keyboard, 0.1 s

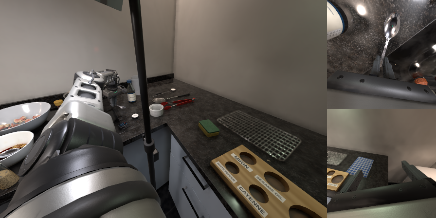R 368 -17 -296, 84 29 45, 53 -42 -74, 110. L -346 374 661, -19 98 8, -42 -1 -91, 10. Base. Head 55 32. Camera 402, 0 53 85, 100 0 0

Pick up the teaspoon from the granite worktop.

L> d2 r7 x10
